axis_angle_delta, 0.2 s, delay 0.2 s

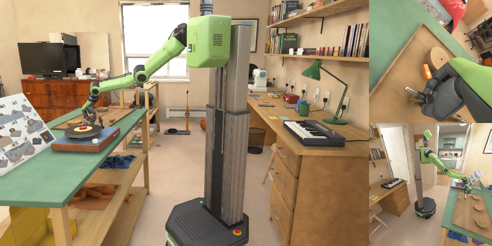R 531 -549 54, -28 -4 -96, 65 -74 -16, 13, tips 15 30 124, 24 59 125, 6 58 125, -10 40 59. Base. Camera 850 1109 475, -50 -82 -27, -85 52 0

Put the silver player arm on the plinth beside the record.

position: 0.1 0.0 3.0; rotation: -0.71 0.71 -0.01 1.5; gripper: 0.0; thumb: 0.3 2.5 -0.9; index: -0.3 -1.2 -0.5; middle: 0.0 -1.2 -0.6; ring: -0.1 0.1 -0.3
base: 0.0 0.0 0.0
